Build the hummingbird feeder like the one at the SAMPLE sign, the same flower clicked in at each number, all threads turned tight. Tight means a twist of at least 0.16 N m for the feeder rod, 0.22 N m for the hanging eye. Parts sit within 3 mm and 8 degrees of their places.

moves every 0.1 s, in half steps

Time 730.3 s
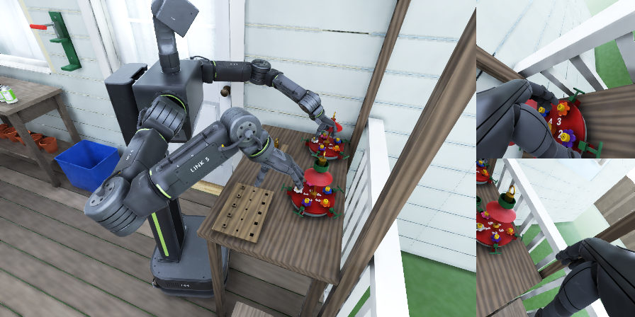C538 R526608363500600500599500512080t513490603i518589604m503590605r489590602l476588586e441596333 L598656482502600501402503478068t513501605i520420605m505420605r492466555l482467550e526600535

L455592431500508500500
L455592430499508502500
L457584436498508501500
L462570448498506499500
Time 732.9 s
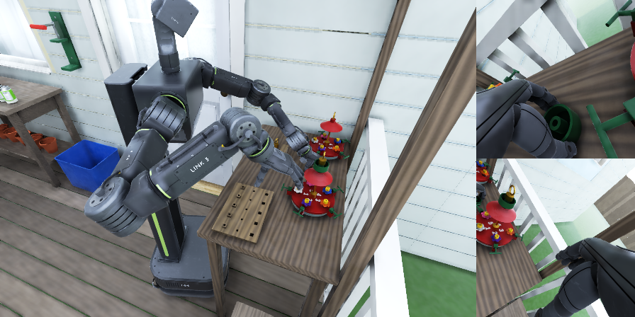C538 R526608363500600500599500512080t513490603i518589604m503590605r489590602l476588586e441596333 L588689464502600500401502484046t513490605i520431605m505430605r492466554l482467548e524617520

L499494504t501485498i500510499m500509499r500500498l501500498
L502474509r500500498
L506448516r500500498l500500498
L518422534i499508499r500500498l500500498
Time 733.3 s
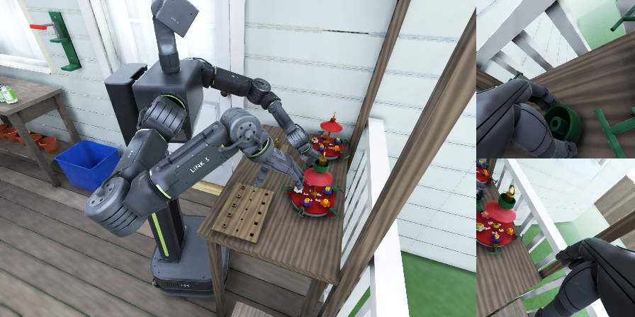C538 R526608362500600500599500512080t513490603i518589604m503590605r489590602l476588586e441596333 L588685465502600500401502484046t513490605i521432605m505432605r492466551l483467546e524615522

L529406554
L538396566t501484498r500500498l500500498e506438554
L541392571
L540392573
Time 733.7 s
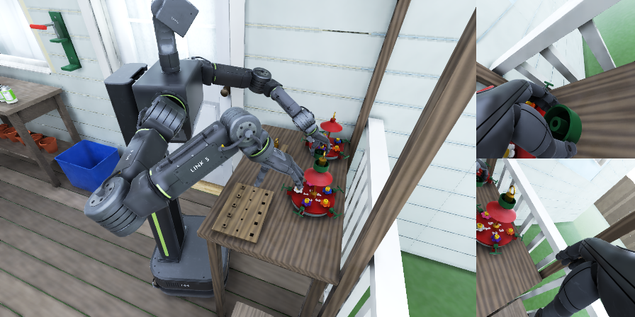C538 R526608363500600500599500512080t513490603i518589604m503590605r489590602l476588586e441596333 L595667475502600500401502484046t513490605i520432605m505432605r492466549l482467544e526605531

L538392573r500499498l500499499
L538392573
L541392571e496446528
L541392571
